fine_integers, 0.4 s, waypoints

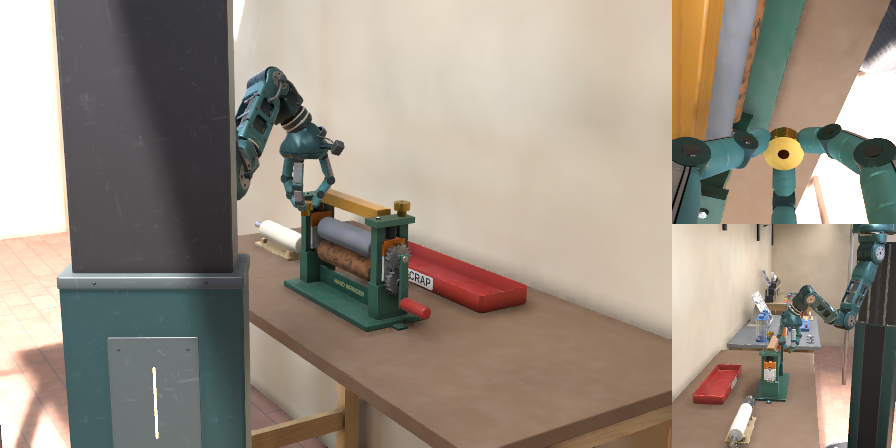R 476 -190 211, 1 -1 -100, -28 96 -1, 23, tips 0 -20 152, 17 10 152, -16 9 152. Base. Camera -1206 -201 574, 97 -3 -24, -3 -100 1
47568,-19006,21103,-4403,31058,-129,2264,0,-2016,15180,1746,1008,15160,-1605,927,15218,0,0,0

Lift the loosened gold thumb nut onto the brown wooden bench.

40169,-18305,7823,2726,31295,-247,780,0,-415,14380,42,-194,14152,268,-258,14133,12,0,3
